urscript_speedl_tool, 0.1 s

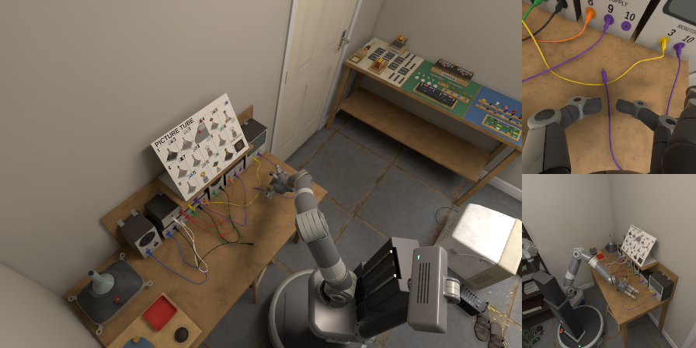R 143 1386 930, -48 79 37, 45 -14 88, 21, tips 0 -23 158, 30 124 157, 0 21 160, -30 124 157. Camera 1460, 6 81 59, 100 -7 0

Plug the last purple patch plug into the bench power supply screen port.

speedl(in_tool([0.046, -0.002, 0.072, 0.14, 0.13, -0.09]), a=5)
rq_move(220)
set_thumb([0.000, 0.000, 0.000])
set_index([0.000, 0.000, 0.000])
set_middle([0.000, 0.000, 0.000])
set_ring([0.000, 0.000, 0.000])
